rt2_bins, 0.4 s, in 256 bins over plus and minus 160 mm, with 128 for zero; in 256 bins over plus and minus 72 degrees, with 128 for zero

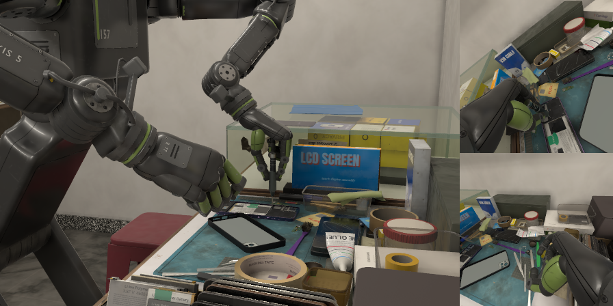R 370 -243 135, 0 65 -76, 100 0 0, 16, tips 17 25 107, 17 69 108, 6 44 74, -10 40 66, -21 39 59. L 388 93 87, 6 -7 -100, -99 -9 -6, 2, tips 17 -34 124, 16 -56 126, 6 -45 62, -10 -44 55, -20 -38 54. Base. Camera 609 -901 349, -29 93 -21, 95 30 -1

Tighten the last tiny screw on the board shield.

0 128 128 128 128 128 128 212 128 128 128 128 128 128 128 128 128 128 128 128 128 128 128 127 129 130 127 128 155 255 128 128 128 128 128 128 128 128 128 128 128 128 128 128 128 128 128 128
